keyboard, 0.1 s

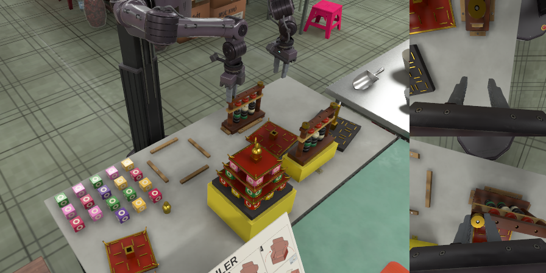R 103 825 1131, 0 100 0, 53 0 85, 23. L 318 823 1304, 0 100 0, -56 0 83, 38. Base. Camera 1812, 0 67 74, 100 0 0

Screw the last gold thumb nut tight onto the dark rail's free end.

R> x23
